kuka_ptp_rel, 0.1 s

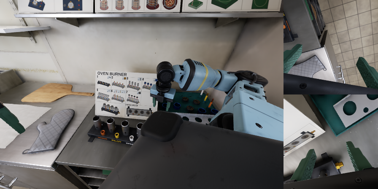R joints 120 103 -96 134 86 -98 -69, 273 -471 154, 2 -10 -99, -99 -17 0, 62. L joints 143 16 -99 90 -57 91 -108, 431 31 339, 0 0 -100, 0 100 0, 110. Torso joints 470. Base. Head -55 36. Camera 121 -72 535, 46 -66 -59, -82 -57 0

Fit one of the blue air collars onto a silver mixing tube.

R: PTP_REL {A1 -1.07, A2 3.14, A3 0.73, A4 -2.57, A5 -0.37, A6 0.58, A7 -5.90}
L: PTP_REL {A1 -0.01, A2 -0.01, A3 -0.01, A4 -0.09, A5 -0.01, A6 0.03, A7 -0.07}
